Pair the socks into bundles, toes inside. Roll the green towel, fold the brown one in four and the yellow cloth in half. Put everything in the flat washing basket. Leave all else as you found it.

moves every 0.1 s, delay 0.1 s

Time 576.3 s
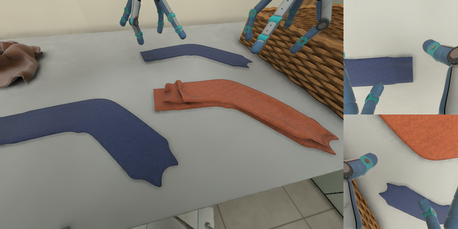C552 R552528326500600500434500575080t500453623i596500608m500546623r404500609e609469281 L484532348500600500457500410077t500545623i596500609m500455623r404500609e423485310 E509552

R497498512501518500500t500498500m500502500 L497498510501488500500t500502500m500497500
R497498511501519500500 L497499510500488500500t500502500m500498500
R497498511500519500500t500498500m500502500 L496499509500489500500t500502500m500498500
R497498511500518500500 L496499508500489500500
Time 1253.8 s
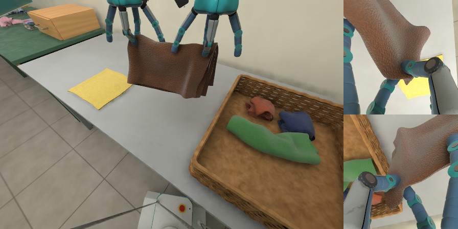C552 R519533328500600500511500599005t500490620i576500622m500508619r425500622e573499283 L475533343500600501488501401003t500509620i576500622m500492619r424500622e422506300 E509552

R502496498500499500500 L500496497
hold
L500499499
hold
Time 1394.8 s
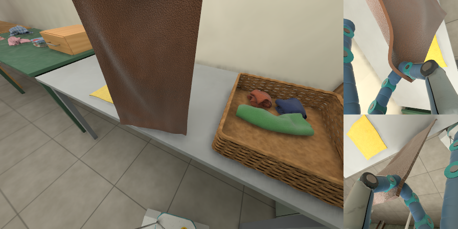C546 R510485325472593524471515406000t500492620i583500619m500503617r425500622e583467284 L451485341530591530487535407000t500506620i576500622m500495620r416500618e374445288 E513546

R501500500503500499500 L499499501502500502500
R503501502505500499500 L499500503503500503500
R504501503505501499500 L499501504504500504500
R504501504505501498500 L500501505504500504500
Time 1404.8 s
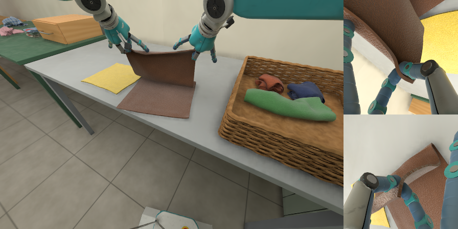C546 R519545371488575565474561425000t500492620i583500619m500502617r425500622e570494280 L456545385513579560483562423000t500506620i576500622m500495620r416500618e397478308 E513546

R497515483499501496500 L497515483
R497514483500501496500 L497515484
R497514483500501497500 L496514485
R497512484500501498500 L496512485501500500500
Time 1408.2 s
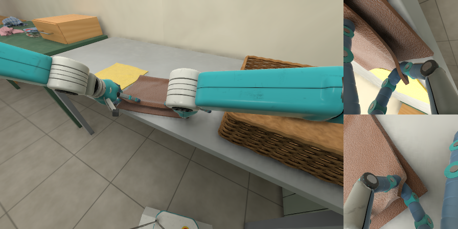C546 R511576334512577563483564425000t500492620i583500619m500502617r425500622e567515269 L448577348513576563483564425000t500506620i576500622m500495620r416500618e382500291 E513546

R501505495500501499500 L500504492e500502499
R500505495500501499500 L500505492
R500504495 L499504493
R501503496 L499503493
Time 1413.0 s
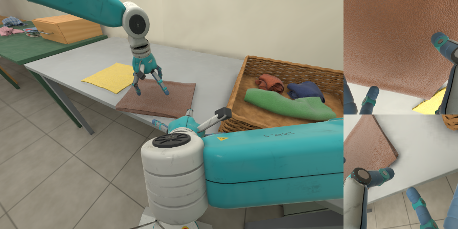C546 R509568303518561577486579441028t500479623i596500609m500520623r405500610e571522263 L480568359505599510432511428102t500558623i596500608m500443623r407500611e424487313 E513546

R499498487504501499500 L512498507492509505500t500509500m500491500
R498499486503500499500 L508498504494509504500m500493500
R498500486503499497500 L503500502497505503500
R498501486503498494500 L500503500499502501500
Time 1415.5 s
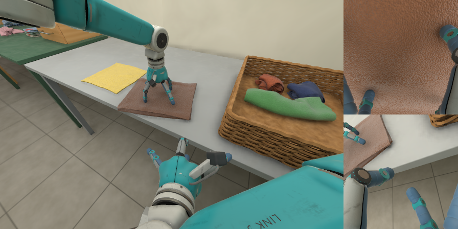C546 R507571288522547585508586450028t500479623i596500609m500520623r405500610e563526259 L486581361500600501425500434121t500567623i596500608m500433623r407500611e447497307 E513546

L509499498500490500500
L509499498500489500500t500499500
L509499498500488500500
L509499498501488500500
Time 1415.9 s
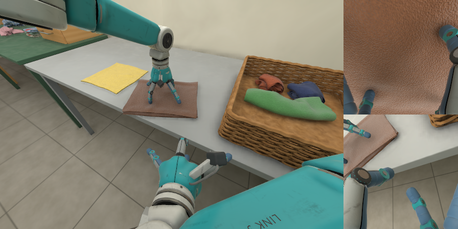C546 R507571288522547585508586450028t500479623i596500609m500520623r405500610e563526259 L490581360500600500436500423120t500567624i596500608m500434623r407500611e454498305 E513546

L508499498501488500500
L507499498500488500500e523499489
L507499497500488500500t500499499m500499499e521500490
L507497497501489500500
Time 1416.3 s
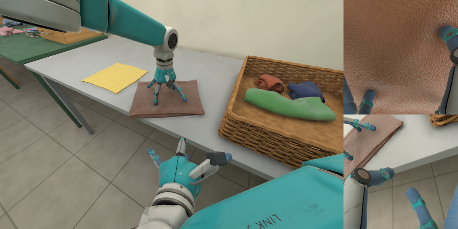C546 R507571288522547585508586450028t500479623i596500609m500520623r405500610e563526259 L494581360499600500451500413120t500567623i596500608m500433623r407500611e462498301 E513546

L506499496500489500500
L506499496500489500500
L506499495500489500500e499499499
L505498496500489500500t500501501m500501501e495499502
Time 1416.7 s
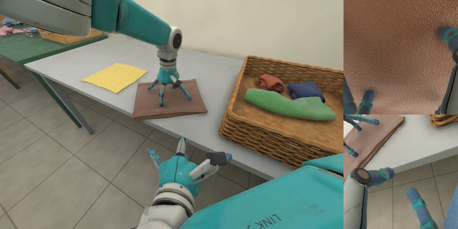C546 R507571288522547585508586450028t500479623i596500609m500520623r405500610e563526259 L497581358499600500466500406120t500566622i596500608m500433622r407500611e464498300 E513546

L504498498501488499500e505501498
L505499497501488500500e505501496
L506499495500489500500e505501497
R500499499 L505499496500489500500
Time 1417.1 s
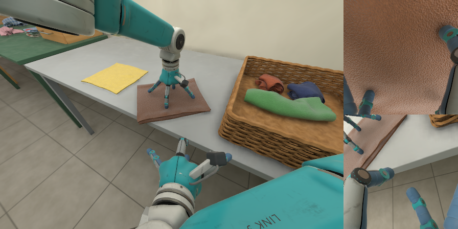C546 R507572288522547585508586450028t500479623i596500609m500520623r405500610e563526259 L499581357500600501481501402120t500567623i596500608m500433623r407500611e464498300 E513546

L505498497500489500500
L505499496500489500500e503499498
L505500496500489500500e499499499
L505500495500490500500e496499501
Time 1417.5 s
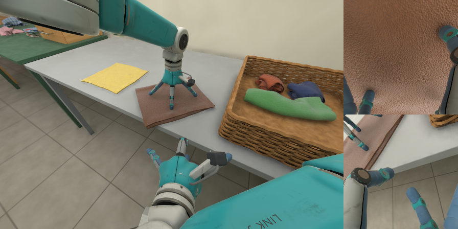C546 R507571288522547585508586450028t500479623i596500609m500520623r405500610e563526259 L501581355500600500499500400120t500567623i596500608m500433623r407500611e466498299 E513546

L504499495501490500500e491499506
L504499494501489500500e486499507
L503499494500489499500e486500508
L503500493500490499500t500500499
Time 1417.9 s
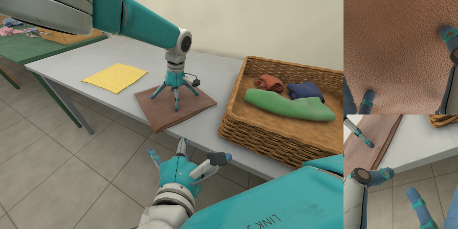C546 R507572288522547585508586450028t500479623i596500609m500520623r405500610e563526259 L503581353499600501515501401120t500567623i596500608m500433623r407500611e462498302 E513546

L503499493500490500500
L503499492500489500500
L502499492501489500500t500501500
L502499491501491500500
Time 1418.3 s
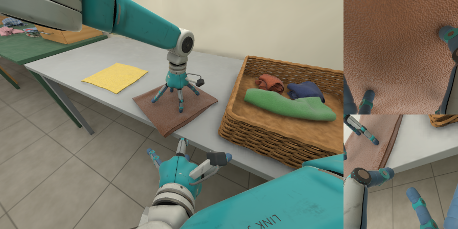C546 R507571288522547585508586450028t500479623i596500609m500520623r405500610e563526259 L504581351500600500530500405120t500566623i596500608m500433623r407500611e457497304 E513546

L501499491500492500500
L501500490500493500500
L501500491500494500500
L500499494500496500500
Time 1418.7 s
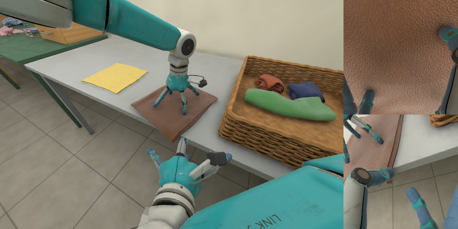C546 R507571288522547585508586450028t500479623i596500609m500520623r405500610e563526259 L505581347499600501541501409120t500567623i596500608m500433623r407500611e454497305 E513546

L500499497
Lm500501500
hold
hold
L500500499t500501501
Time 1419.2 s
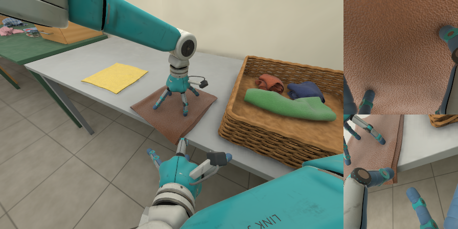C546 R507571288522547585508586450028t500479623i596500609m500520623r405500610e563526259 L505581346499600500543500410120t500567623i596500608m500433623r406500611e453496306 E513546

L500501499
L499501498500498500500
L499501497500495500500
L499501496501494500500
L498500495501494500500
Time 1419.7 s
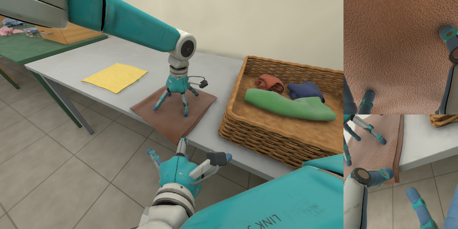C546 R507572288522547585508586450028t500479623i596500609m500520623r405500610e563526259 L505581345500600500547500412121t500567624i596500608m500433623r406500611e453497306 E513546

L498500494500494500500t500500499
L498501494500494500500
L498501494501495500500t500500499
L498500494501495500500
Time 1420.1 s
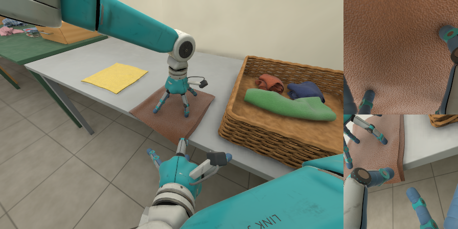C546 R507571288522547585508586450028t500479623i596500609m500520623r405500610e563526259 L504581343500600500555500416120t500567623i596500608m500433623r406500611e449496307 E513546

L498500494500495500500
L498501495500495501500
L498500495500495501500r497500497
L498500494500496500500
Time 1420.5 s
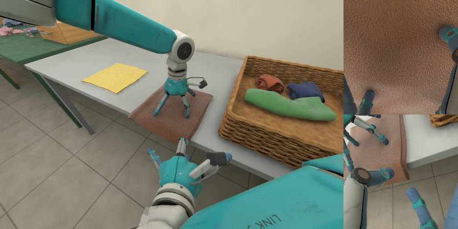C546 R507571288522547585508586450028t500479623i596500609m500520623r405500610e563526259 L503581341500600500560500420120t500567623i596500608m500433623r406500611e448496307 E513546

hold
hold
hold
Lt500500501
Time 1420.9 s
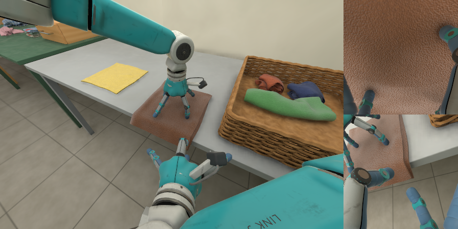C546 R507571288522547585508586450028t500479623i596500609m500520623r405500610e563526259 L503581341500600500562500422120t500567623i596500608m500433623r407500611e446496308 E513546

hold
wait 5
L501501502m500500501
L502501504
L503500505t500499500
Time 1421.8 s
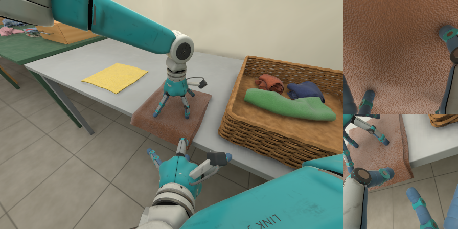C546 R507571288522547585508586450028t500479623i596500609m500520623r405500610e563526259 L503581341500600500562500422121t500567623i596500608m500433623r407500611e447496308 E513546

L502500506
L501500505t500498500
L501500503t500494501i499500502m500507501r498500499
L501497501t500490502i496500503m500512502r502500501
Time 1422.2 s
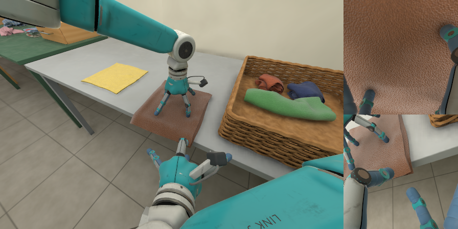C546 R507571288522547585508586450028t500479623i596500609m500520623r405500610e563526259 L504581343500600500562500422121t500568623i596500608m500433624r407500611e450497307 E513546

L501494500t500489502i495500504m500514502r505500504
L500491500i495500504r505500504
L499487500501500500500t500493501i495500504m500509501r505500504
L497485500503501500500t500492500i495500504m500511500r506500504
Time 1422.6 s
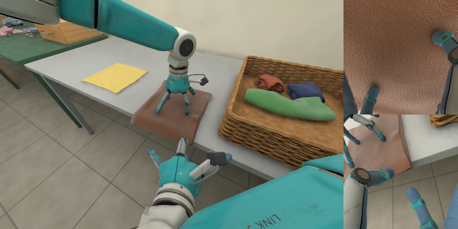C546 R507571288522547585508586450028t500479623i596500609m500520623r405500610e563526259 L504579343500600500562500422099t500558625i592500612m500445626r410500614e449496307 E513546

L494484500505503500500i494500504m500508499r505500504
L489483499506504500500t500506498i508500494m500491497r491500493e481483511
L484481499507504501500t500506498i509500493m500489497
L480482499506503501500m500490498
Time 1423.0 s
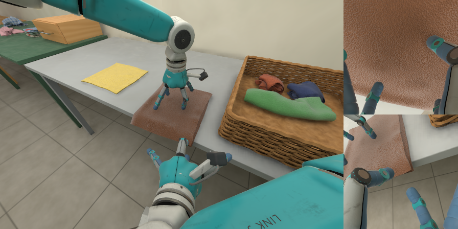C546 R507571288522547585508586450028t500479623i596500609m500520623r405500610e563526259 L502573343500600506559505420086t500552625i588500615m500453625r413500616e442490311 E513546

L479483498506503500500t500498499m500499499
L479487497506504500500
L479490497506504501500t500494500m500504500
L479494496508505501500m500504500
